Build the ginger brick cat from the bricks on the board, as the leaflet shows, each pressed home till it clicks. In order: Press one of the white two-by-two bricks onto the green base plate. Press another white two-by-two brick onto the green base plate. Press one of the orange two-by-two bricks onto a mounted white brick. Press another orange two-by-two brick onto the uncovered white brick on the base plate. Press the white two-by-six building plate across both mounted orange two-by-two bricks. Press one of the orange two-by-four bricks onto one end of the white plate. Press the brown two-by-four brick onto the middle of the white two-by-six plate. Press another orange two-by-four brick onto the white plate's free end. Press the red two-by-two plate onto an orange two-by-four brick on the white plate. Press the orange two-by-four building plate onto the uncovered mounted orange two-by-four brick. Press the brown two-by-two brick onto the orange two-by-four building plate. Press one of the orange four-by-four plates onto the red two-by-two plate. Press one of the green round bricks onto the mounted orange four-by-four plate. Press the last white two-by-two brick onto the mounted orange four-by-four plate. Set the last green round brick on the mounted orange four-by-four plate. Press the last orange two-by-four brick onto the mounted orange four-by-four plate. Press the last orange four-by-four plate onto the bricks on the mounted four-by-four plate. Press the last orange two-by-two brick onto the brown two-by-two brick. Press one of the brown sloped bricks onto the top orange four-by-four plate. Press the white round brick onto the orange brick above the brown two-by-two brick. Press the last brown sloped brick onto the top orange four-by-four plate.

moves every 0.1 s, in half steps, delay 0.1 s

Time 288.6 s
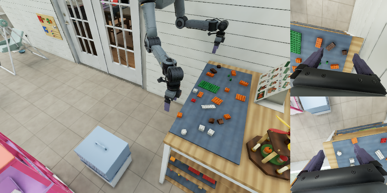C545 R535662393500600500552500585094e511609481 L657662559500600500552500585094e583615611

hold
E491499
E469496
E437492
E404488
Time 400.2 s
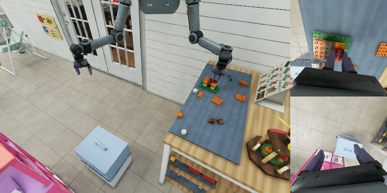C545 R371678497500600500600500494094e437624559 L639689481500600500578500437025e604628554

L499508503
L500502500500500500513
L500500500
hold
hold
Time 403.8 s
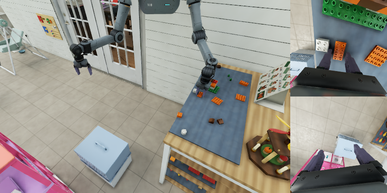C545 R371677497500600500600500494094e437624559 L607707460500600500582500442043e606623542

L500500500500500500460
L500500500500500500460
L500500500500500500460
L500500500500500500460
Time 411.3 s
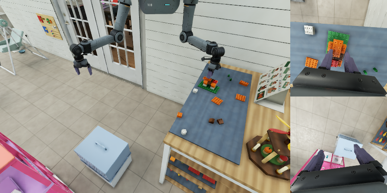C545 R371677497500600500600500494094e437624559 L631685494500600500560500580038e588633572

L559504580500486500511
L563508585500484500500
L563510585500484500500
L564510587502484499500
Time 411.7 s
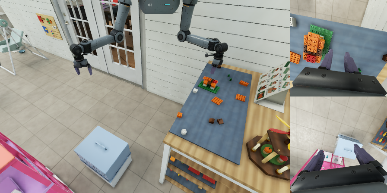C545 R371677498500600500600500494094e437624559 L645686512499600500551501586038e584633578

L565512589502484499500
L564514587499484498500
L563514585499486498500
L563516585502486499500
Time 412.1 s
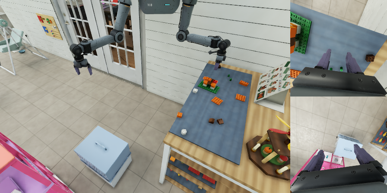C545 R371677498500600500600500494094e437624559 L659689532500600499540501592049e582633579

L563516585502484499500
L563520585500484500500
L563522583500484500500
L555524575502484499500
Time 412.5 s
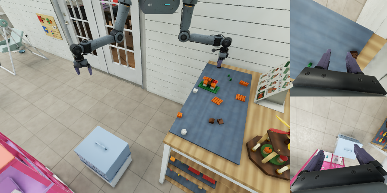C545 R371677498500600500600500494094e437624559 L673693550499600500529501596049e587633577

L546524562501486497500
L531524544499488498500
L518520525500492500500
L508512510502496499500
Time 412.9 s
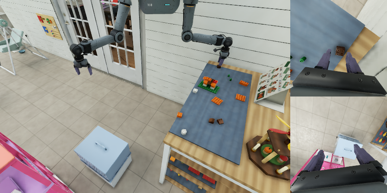C545 R371677498500600500600500494094e437624559 L680698561499600500520500598049e593633578

hold
hold
hold
L502512499
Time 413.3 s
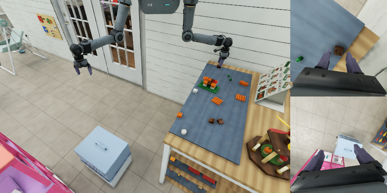C545 R371677497500600500600500494094e437624559 L680699561500600500520500598049e593633579

L503524501
L503532501
L500532500e512498510
L500524500e510500509
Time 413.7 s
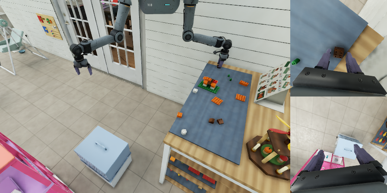C545 R371677497500600500600500494094e437624559 L681705561500600500520500598049e595633580

L501514502e506500504
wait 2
L500500500500500500460
L500500500500500500460
L500500500500500500460
hold
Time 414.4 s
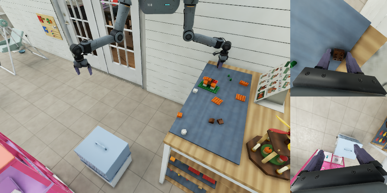C545 R371677497500600500600500494094e437624559 L681707561500600500520500598049e596633581

hold
L500500500500500500461
hold
hold
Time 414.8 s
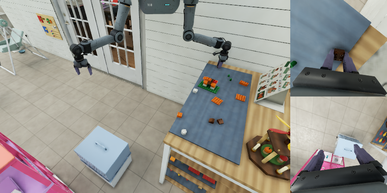C545 R371677498500600500600500494094e437624559 L681707561500600500520500598031e596633581

L499498498
L495486493500504500500
L488472485500508500500
L473462467500510500500
L456460450498512501500
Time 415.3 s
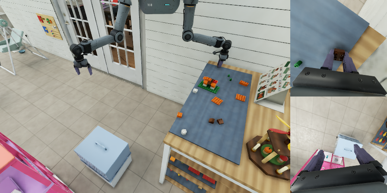C545 R371678498500600500600500494094e437624559 L678702558500600500525500597031e592633580

L444462433499514503500
L437466427501514502500
L436470425500514500500
L434474426500514500500
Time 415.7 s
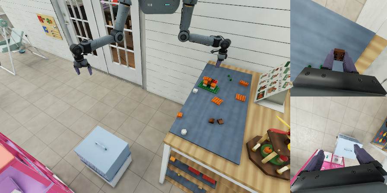C545 R371677497500600500600500494094e437624559 L665694542500600500535500594031e583633580

L435476422500514500500
L435478422500514500500
L435480422499514503500
L433482422499514503500
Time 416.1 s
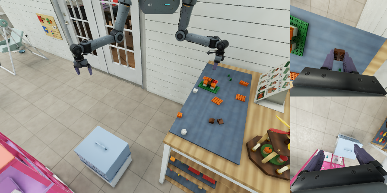C545 R371677498500600500600500494094e437624559 L650689525500600500545500589031e580633581

L435482422500512500500
L435484422500512500500
L435486422498514501500
L435488422498514501500
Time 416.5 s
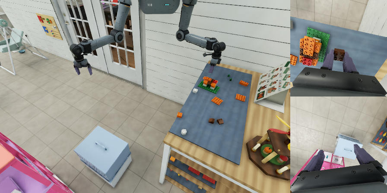C545 R371677498500600500600500494094e437624559 L636685508500600500553500585031e583633581

L441492432500514500500
L451496443500514500500
L466500459499512503500
L477502472499508503500
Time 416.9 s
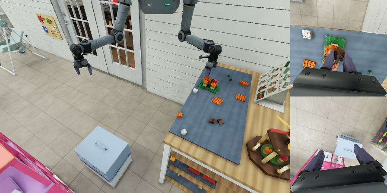C545 R371677497500600500600500494094e437624559 L625684495500600500562500579031e586633576

L489502487
L496500495
L500500500
hold
hold
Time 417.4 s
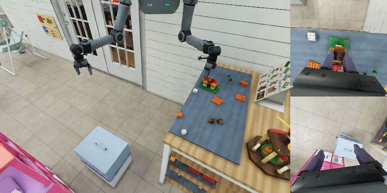C545 R371677498500600500600500494094e437624559 L623684493499600500563500578031e586633575

hold
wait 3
L502508499
L502514499
L502514499
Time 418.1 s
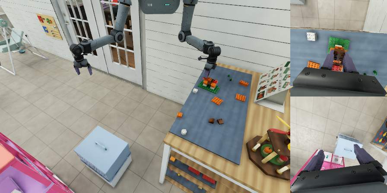C545 R371677497500600500600500494094e437624559 L623685493500600500563500578031e586633575

L500510500
hold
L501502497
L502502499
L501502502
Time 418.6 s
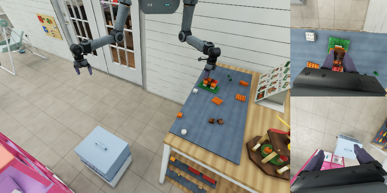C545 R371677498500600500600500494094e437624559 L624687493499600500563500578031e587633575

L498504505
L495504504
hold
L496504500
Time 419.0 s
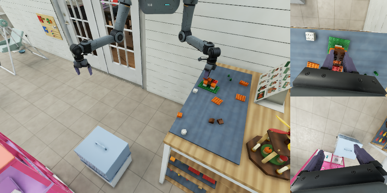C545 R371678497500600500600500494094e437624559 L624687493500600500563500578031e587633575

L497504499
L499504496500500500500
L497506499
L499508503
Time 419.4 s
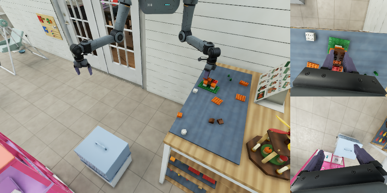C545 R371678498500600500600500494094e437624559 L624687493500600500563500578031e587633575

L498512505
L498516505
L498520505
L496522506
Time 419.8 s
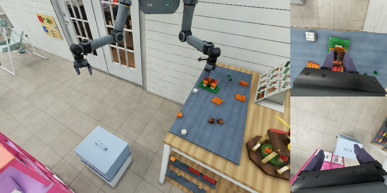C545 R371678497500600500600500494094e437624559 L624687493500600500563500578031e587633575

L496524508
hold
hold
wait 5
L498512505
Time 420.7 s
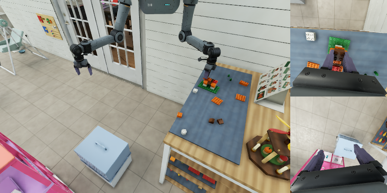C545 R371678497500600500600500494094e437624559 L624687493500600500563500578031e587633575

L499500503
L499492503
L500486500
L499490498
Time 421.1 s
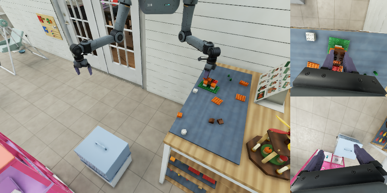C545 R371677498500600500600500494094e437624559 L624685493500600500563500578031e586633575

hold
L500500500
hold
hold
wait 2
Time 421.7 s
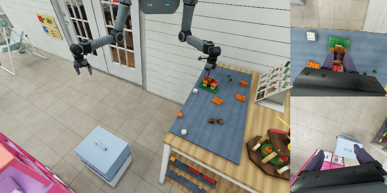C545 R371677497500600500600500494094e437624559 L623685493500600500563500578031e586633575

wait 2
L500506500
L498510501
L498510501
L500508500
L503504501
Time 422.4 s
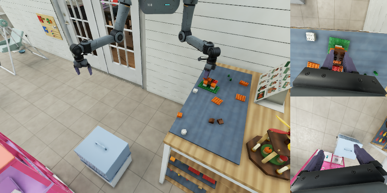C545 R371677498500600500600500494094e437624559 L623687493500600500563500578031e587633575

L503502501
hold
L499500503
hold
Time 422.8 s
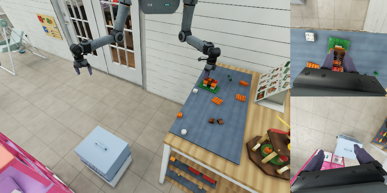C545 R371677497500600500600500494094e437624559 L623687493500600500563500578031e587633576

L496502501
L497502497
hold
L498502494
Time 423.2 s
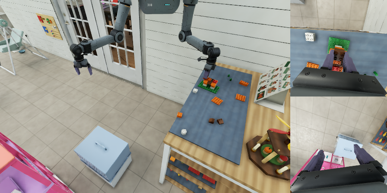C545 R371677498500600500600500494094e437624559 L623687493500600500563500578031e587633576

L500502496
hold
L504500499
hold
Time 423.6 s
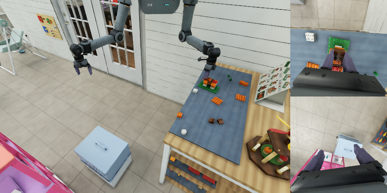C545 R371677498500600500600500494094e437624559 L623687493500600500563500578031e587633575

L503502501
L499502503
L499506503
L497510503
L497512503
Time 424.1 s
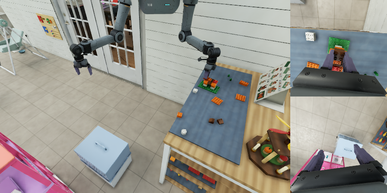C545 R371677497500600500600500494094e437624559 L624687493500600500563500578031e587633576

L497516503
L498516505
L496514506
hold
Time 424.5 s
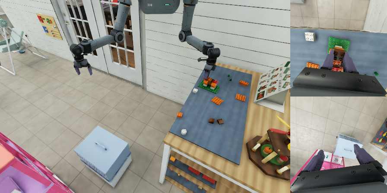C545 R371677497500600500600500494094e437624559 L624688493500600499563500578031e587633576

hold
L499508503
L498500501503500501513
L500500500
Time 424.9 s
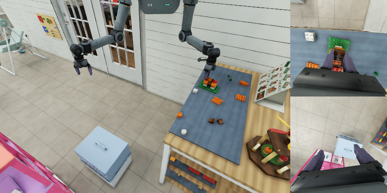C545 R371678497500600500600500494094e437624559 L623688493500600499563500578031e587633576

hold
hold
L500500500500500500500
hold
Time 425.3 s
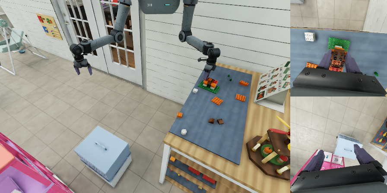C545 R371677497500600500600500494094e437624559 L624688493500600500563500578044e587633576

L500496500
L500480500
L501464497
L515452488500498500500e492498473
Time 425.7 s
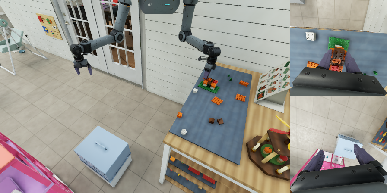C545 R371677498500600500600500494094e437624559 L624684493500600500563500578044e586633575

L532448477
L555444463500496500500
L572444452500494500537
L580448445
